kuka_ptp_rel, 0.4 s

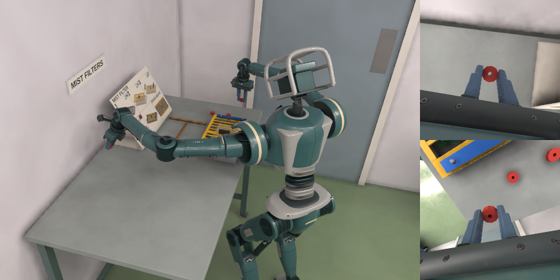R joints 95 14 -90 49 -87 94 -88, 611 -131 118, 0 -1 -100, 84 54 0, 26. L joints 86 70 -80 59 -106 72 27, 529 654 107, 33 27 -90, 62 -79 -1, 25. Torso joints 362. Base. Camera -978 972 1171, 71 -41 -57, -48 -88 2

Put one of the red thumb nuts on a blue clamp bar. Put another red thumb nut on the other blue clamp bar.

R: PTP_REL {A1 -0.03, A2 0.08, A3 0.01, A4 0.03, A5 0.01, A6 -0.03, A7 -0.04}
R: GRIP(15.8)
L: PTP_REL {A1 0.04, A2 0.02, A3 -0.02, A4 0.14, A5 -0.07, A6 0.06, A7 0.12}
L: GRIP(15.7)
SET_base({forward 0.9, left -2.0, turn_left 0.22})
